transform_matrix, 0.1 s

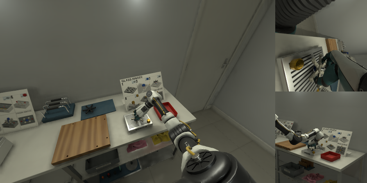R 502 -373 55, 47 12 -87, -25 97 0, 34, tips 15 13 124, 15 81 126, 7 44 74, -10 40 66, -21 39 60. Base. Head -36 36. Camera 63 -57 705, 66 -47 -59, -58 -81 0
matrix: -0.846 -0.253 0.469 0.502 -0.221 0.968 0.122 -0.373 -0.485 0.000 -0.875 0.055; gripper: 0.034; thumb: 0.015 0.013 0.124; index: 0.015 0.081 0.126; middle: 0.007 0.044 0.074; ring: -0.010 0.040 0.066; little: -0.021 0.039 0.060
base: 0.000 0.000 0.000
head: -0.622 0.627

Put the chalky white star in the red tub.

matrix: -0.846 -0.253 0.469 0.502 -0.221 0.968 0.123 -0.373 -0.485 0.000 -0.875 0.055; gripper: 0.018; thumb: 0.015 0.025 0.124; index: 0.015 0.069 0.126
head: -0.620 0.626
